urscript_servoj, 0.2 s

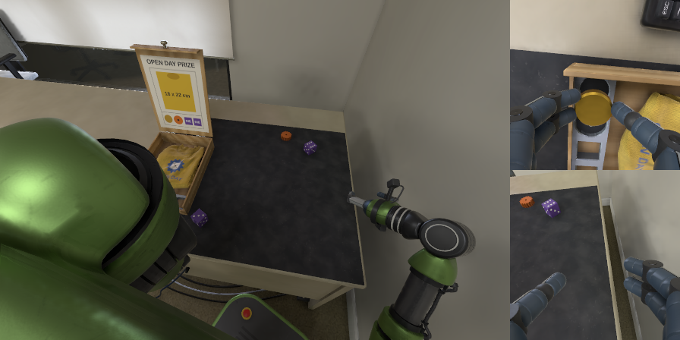R joints -8 8 126 52 -95 77, 563 -31 159, 69 33 -65, 43 -90 0, 62, tips 0 -40 145, 12 39 147, -12 39 147. L joints 85 13 118 35 -104 138, 183 658 78, 0 1 -100, 90 43 1, 34, tips 0 26 145, 12 -24 146, -12 -27 147. Torso joints 460. Base. Head 35 52. Camera 94 46 717, 50 36 -78, 58 -81 0
servoj([-0.1405, 0.1377, 2.1992, 0.9153, -1.6497, 1.3512]) # right
rq_move(130) # right
set_thumb([0.000, -0.040, 0.145]) # right
set_index([0.012, 0.039, 0.147]) # right
set_middle([-0.012, 0.039, 0.147]) # right
servoj([1.4793, 0.2324, 2.0620, 0.6080, -1.8229, 2.4066]) # left
rq_move(186) # left
set_thumb([0.000, 0.026, 0.145]) # left
set_index([0.012, -0.024, 0.146]) # left
set_middle([-0.012, -0.027, 0.147]) # left
set_torso([0.460])
set_base([0.000, 0.000, 0.0000])
set_head([0.6187, 0.9005])

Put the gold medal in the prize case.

rq_move(129) # right
set_thumb([0.000, -0.040, 0.146]) # right
servoj([1.4823, 0.2325, 2.0438, 0.6118, -1.8136, 2.3949]) # left
rq_move(216) # left
set_thumb([0.000, 0.016, 0.143]) # left
set_index([0.012, -0.017, 0.144]) # left
set_middle([-0.012, -0.017, 0.145]) # left
set_base([0.000, 0.000, -0.0004])
set_head([0.6159, 0.9011])
